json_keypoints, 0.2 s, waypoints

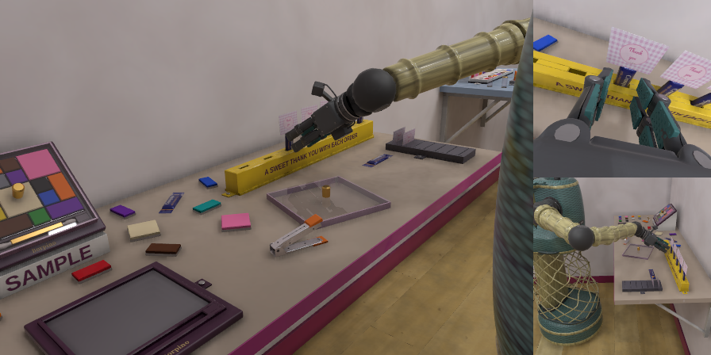R 783 25 89, 77 32 -56, 39 -92 1, 38. Base. Camera -159 508 388, 87 -35 -35, -40 -92 -5
{"arm": {"points": [691.1, -13.3, 156.4, 771.8, 51.8, 89.3, 794.4, -1.7, 89.6]}, "base": [0.0, 0.0, 0.000]}

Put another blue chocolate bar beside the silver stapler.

{"arm": {"points": [679.9, -0.8, 208.1, 759.9, 62.5, 137.9, 781.3, 5.4, 137.2]}, "base": [-0.1, 0.0, 0.000]}
